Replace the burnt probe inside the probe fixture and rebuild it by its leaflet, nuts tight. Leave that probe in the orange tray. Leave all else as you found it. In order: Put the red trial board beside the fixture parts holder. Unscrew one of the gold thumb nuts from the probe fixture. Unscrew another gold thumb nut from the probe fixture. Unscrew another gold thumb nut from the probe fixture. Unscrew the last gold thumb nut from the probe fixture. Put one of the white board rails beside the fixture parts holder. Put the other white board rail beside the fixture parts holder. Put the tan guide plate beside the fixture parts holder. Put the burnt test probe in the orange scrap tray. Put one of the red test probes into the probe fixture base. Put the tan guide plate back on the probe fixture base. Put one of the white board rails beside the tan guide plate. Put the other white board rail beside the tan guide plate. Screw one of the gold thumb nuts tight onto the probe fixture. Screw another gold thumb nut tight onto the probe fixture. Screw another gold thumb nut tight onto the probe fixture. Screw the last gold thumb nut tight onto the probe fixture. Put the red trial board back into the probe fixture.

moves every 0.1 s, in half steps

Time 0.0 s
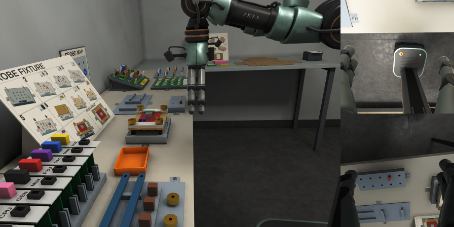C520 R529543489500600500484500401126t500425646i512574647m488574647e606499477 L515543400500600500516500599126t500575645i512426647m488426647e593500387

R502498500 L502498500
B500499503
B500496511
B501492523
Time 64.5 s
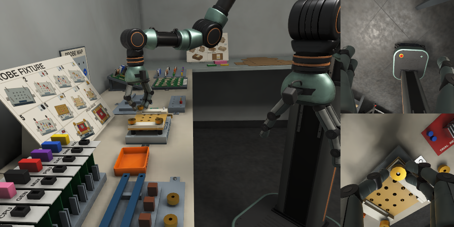C520 R468564457500600500573500569024t500479645i512520646m488520646e537505497 L561556356500600500440500580126t500575645i512426647m488426647e624512402

Rm500496501
R502498500500496500500i500499500m500500501
R502498500500488500500t500509497i500495498m500494498
R502498500500476500500t500518492i500487495m500486494
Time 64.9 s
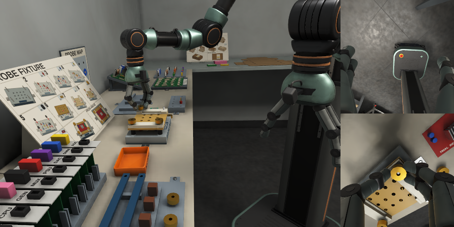C520 R468564457500600500570500572019t500481645i512518646m488518647e537505497 L561556356500600500440500580126t500575645i512426647m488426647e624512402

R504498499500442502500t500524488i500482492m500480491
R504496501500404502500i500483493
R504496501500386500500t500523489i500483494m500481492
R504496501500386500500
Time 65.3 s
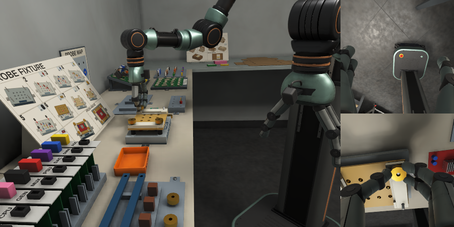C520 R469564456500600500508500600015t500484644i512515645m488516646e537505497 L561556355500600500440500580126t500575645i512426647m488426647e624512402

R504496501500386500500
R504496501500384500500
R504496501500384500500
R504496501498384500500
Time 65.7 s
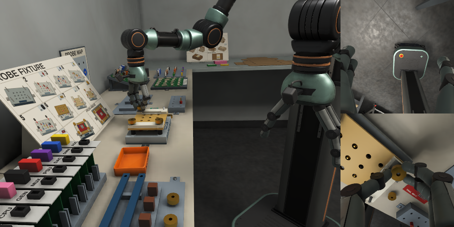C520 R469564456500600500431500572015t500484644i512515645m488516646e538505497 L561556355500600500440500580126t500575645i512426647m488426647e624512402

R504496503498384500500
R502496504500382500500
R502496504500384500500
R502496502500386500500
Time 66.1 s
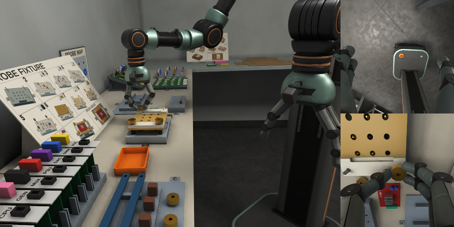C520 R469564457500600500400500506015t500484644i512515645m488516646e538505498 L561556355500600500440500580126t500575645i512426647m488426647e624512402

R502496502500384500500
R500496502500384500500
R500496502500386500500
R500496502500386500500
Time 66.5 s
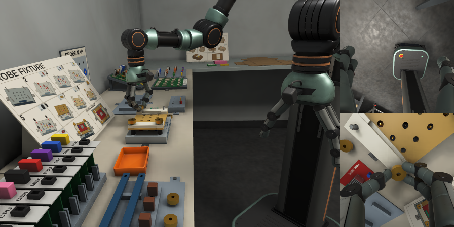C520 R469564457500600500430500429015t500484644i512515645m488516646e538505498 L561556356500600500440500580126t500575645i512426647m488426647e624512402

R500496502500384500500
R500496502500386500500
R500496500500386500500
R500496500500384500500
